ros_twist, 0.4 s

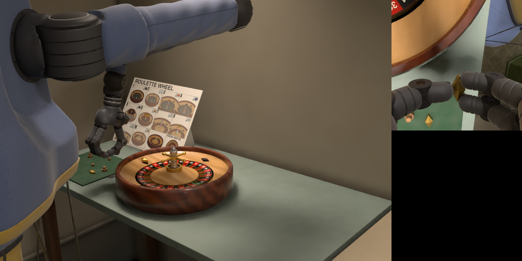R 574 -66 113, -21 13 -97, -83 49 25, 7, tips 0 -16 158, 15 13 160, -15 14 160. Base. Camera -903 -731 716, 93 22 -31, 22 -98 -3

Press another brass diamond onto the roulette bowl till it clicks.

twist: {linear: {x: -0.147, y: -0.208, z: 0.006}, angular: {x: 0.05, y: 0.09, z: -0.05}}
gripper: {position: 0.000}
thumb: {thumb_x: 0.000, thumb_y: 0.000, thumb_z: 0.000}
index: {index_x: 0.000, index_y: 0.000, index_z: 0.000}
middle: {middle_x: 0.000, middle_y: 0.000, middle_z: 0.000}
cmd_vel: {linear: {x: 0.000, y: 0.000}, angular: {z: 0.000}}
